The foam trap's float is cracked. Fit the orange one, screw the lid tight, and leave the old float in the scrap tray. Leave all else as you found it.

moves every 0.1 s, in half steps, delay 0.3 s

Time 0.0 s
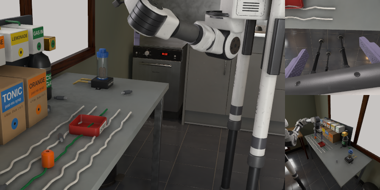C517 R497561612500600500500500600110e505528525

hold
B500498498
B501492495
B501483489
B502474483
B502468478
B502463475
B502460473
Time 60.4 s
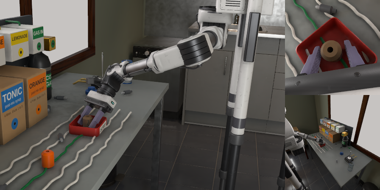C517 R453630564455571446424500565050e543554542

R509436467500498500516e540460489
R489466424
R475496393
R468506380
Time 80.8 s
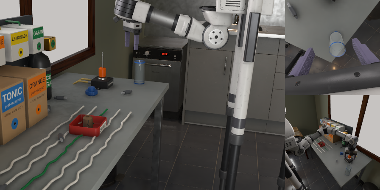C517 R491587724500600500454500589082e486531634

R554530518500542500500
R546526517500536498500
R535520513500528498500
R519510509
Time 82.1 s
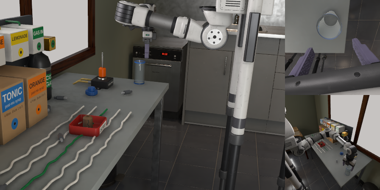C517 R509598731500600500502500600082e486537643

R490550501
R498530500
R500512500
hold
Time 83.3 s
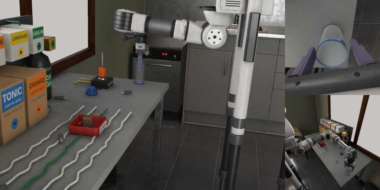C517 R501613732500600500502500600065e485545643

R500494500
R498474500500500500504
R498448500
R494418499500496500500
R492400497500490500500
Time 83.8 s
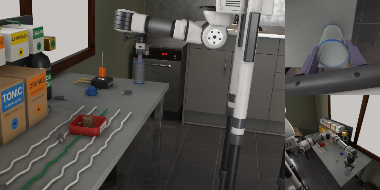C517 R501613731500600500502500600055e485545643

R481404493500478500500
R473424488500468500500
R468446485500460500500
R466460485500460500500
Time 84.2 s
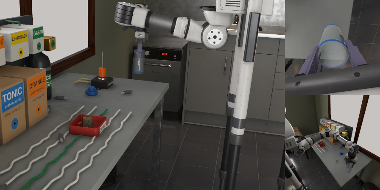C517 R500599731500600500499500600055e486538642

R466466485498460500500
R465466487498460502500
R467466487500460502500
R468466485500460502500
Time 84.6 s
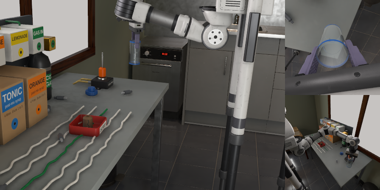C517 R494586729500600501475500597055e487531638

R466468485500460500500
R466466485500460500500
R466466485500462500500
R468466485500462500500
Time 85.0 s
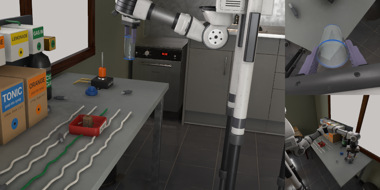C517 R487579725500600500446500584055e487527635

R468466485500460500500
R466466485500460500500
R462470483500460500500
R456474482500460502500
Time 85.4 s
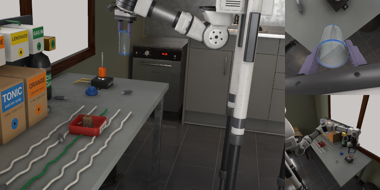C517 R480572722500600500425500567055e489523633

R448484479500460502500
R441490474500462500500
R432498468500460500500
R426502467500462500500
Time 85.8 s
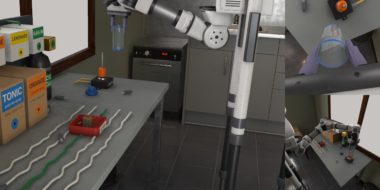C517 R473566719500600500410500543055e490519631

R433504470500466502500
R448504479500474502500
R473502488
R490500497500496500500
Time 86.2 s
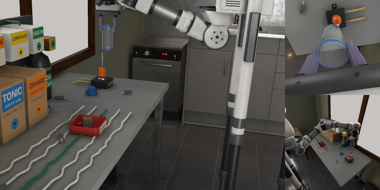C517 R461566714500600500402500521055e490519629

hold
R500500500
hold
R502512500
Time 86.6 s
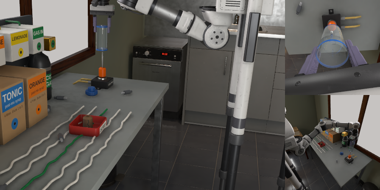C517 R454566711500600500400500509055e490520628

R501534504
R501562504
R501588504
R502602502
R502608500
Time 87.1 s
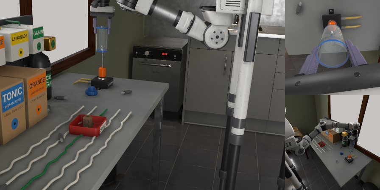C517 R454569711500600500400500509055e489521628

R502598500
R502580498
R500550498
R500522500
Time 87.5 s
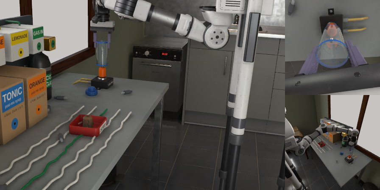C517 R454588712500600500400500509055e486529627

hold
hold
hold
hold
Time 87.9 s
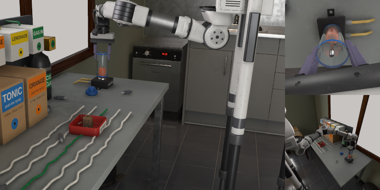C517 R454600711500600500400500509055e485535626

R500500498
R500506498
R500514500
R500518500
R500516500
R500508500
hold
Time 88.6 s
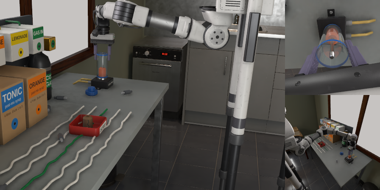C517 R454601711500600500400500509055e485535626

hold
R500504500500500500523
hold
hold
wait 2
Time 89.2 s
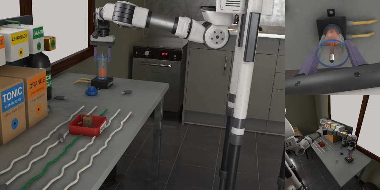C517 R454603711500600500400500509055e485536626

R500498500
R500484500
R500460500
R497432495500498500500
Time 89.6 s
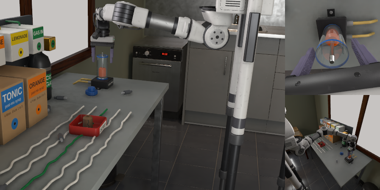C517 R454604711500600500400500509078e485537626

R493412489500492500500
R486420472500484500500
R480454453500472500500
R474486440500464498500
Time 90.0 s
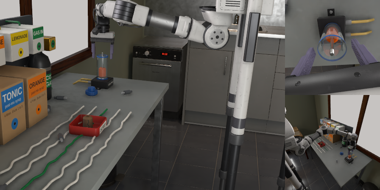C517 R454597711500600500400500509078e485533626

R473502436498460498500
R474508440498460500500
R479514449500460502500
R482522459500460500504
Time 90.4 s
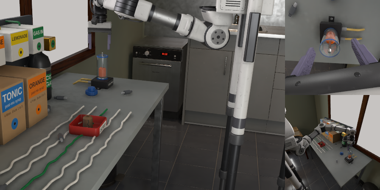C517 R451586703500600501400500492078e487528620

R484532468500460500500
R488538472500460500500
R491540477500460500500
R491540477500460500500
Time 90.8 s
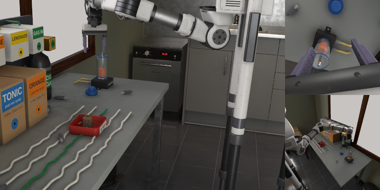C517 R446588693500600500406500465078e488527612

R491542479500460500500
R491540479500460500500
R493540479500460500500
R493540479500462500500
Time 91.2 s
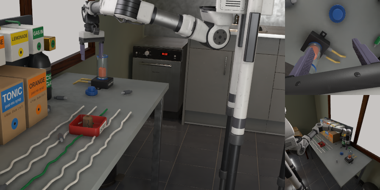C517 R444596687500600500420500440082e488529609

R491542477500462500500
R491540477500460500500
R491540479500460500500
R491540479500460500500
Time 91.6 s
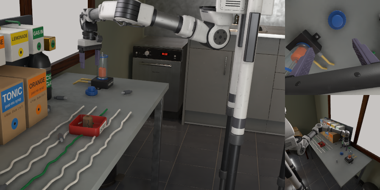C517 R442604683500600500439500421082e488532606

R489540478498460500500
R491536479498464500500
R494530485500472500500
R495520489500480502500
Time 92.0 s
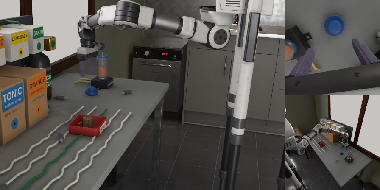C517 R440612679500600500463500407082e488535604

R499510494
R500502498500498500500
hold
hold
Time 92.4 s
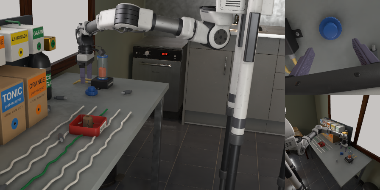C517 R438619675500600500483500401082e488537603

R514514500
R527528498
R533544497
R527550498
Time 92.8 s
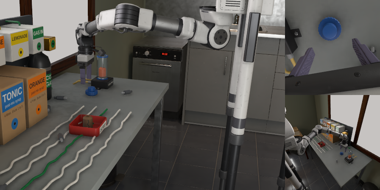C517 R438619675500600500484500401082e488537603

R516550498
R508544499
R502528500
hold
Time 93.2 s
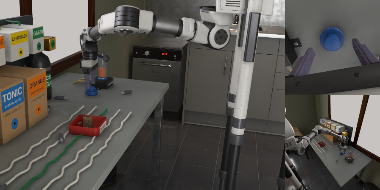C517 R444626675500600500484500401082e488539601

hold
R500500500500500500463
hold
R500500500
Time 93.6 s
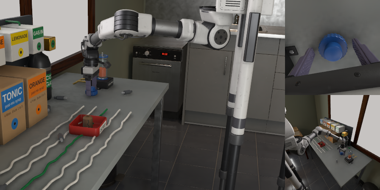C517 R445633674500600500484500401082e487542601

hold
hold
hold
R500494500
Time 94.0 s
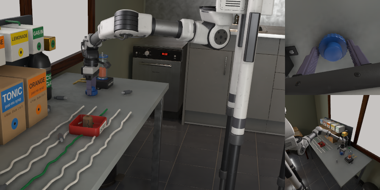C517 R445633674500600500484500401057e487542601

R500472500
R500446500500498500500
R499416504500492500500
R501400508500482500500
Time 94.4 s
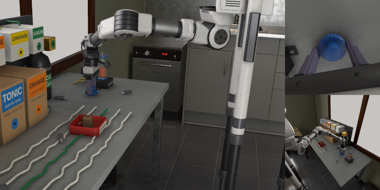C517 R445632674500600500484500401057e487542601

R502412512500472500500
R504438517500464500500
R503458521500460500500
R503464519498458500500
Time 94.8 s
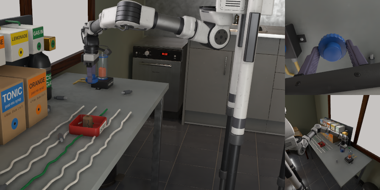C517 R445615675500600500492500400057e489534600

R505466519498458500500
R505466519500460500500
R505466521500460500500
R503466519500460500500e499500508
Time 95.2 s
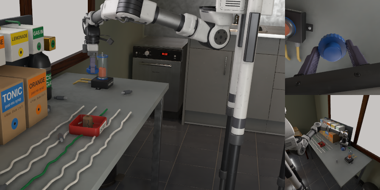C517 R446606679500600500520500402057e490528603

R505466519500458500500e497504508
R503468519500458500500e499498508
R505466521500460500500e499496510
R505466521500460500500e497502510
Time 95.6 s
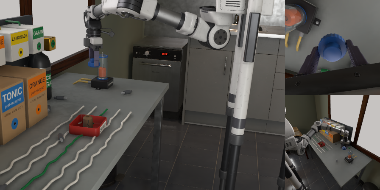C517 R447600683500600500546500411057e491524606

R505466519500460500500e498496512
R503466519500458500500e498498512
R505468521500458500500e496504514
R507472523500460500500e496502518
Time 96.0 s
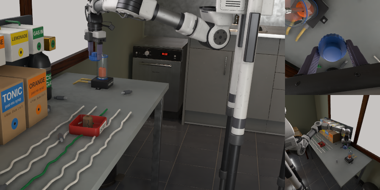C517 R448593687500600500570500428057e490524607

R508478531498460500500e498492526
R511484540498460500500
R511494548500458500500
R515502555500460502500
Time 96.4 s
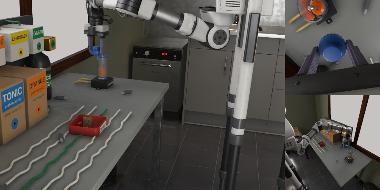C517 R449587691500600500587500450057e490524610

R514506559500460502500
R516506559500460500500
R513504550500464500500
R511504538500474500500
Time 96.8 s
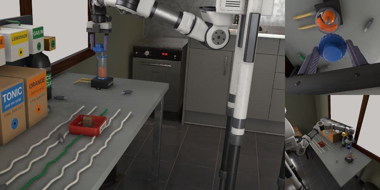C517 R452586701500600500597500477057e489522618

R505502521502486500500
R501500508502494500500
hold
hold
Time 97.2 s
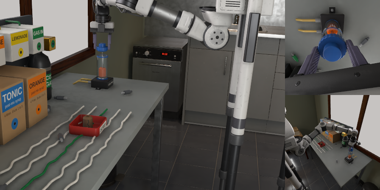C517 R454587710500600499600500497057e489522627

hold
R502504500
R502508498
R502512498
R500512500
R500514500
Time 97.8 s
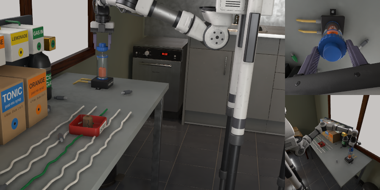C517 R454587711500600500600500500057e489522627

R500514500
hold
hold
hold
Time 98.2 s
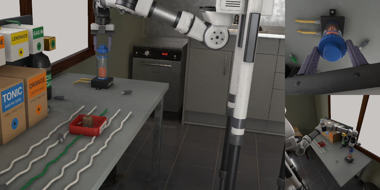C517 R454589711500600500600500500057e488523627

R500504500
R500508500
R500512500
R500510500500508500500
R500506500500546500500
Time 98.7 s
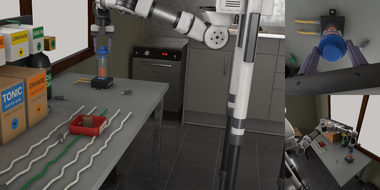C517 R454591711500600500600500500057e488524627

R500504500500588500500
R500504500500614500500
R502502500500620500500
R502502500500620500500
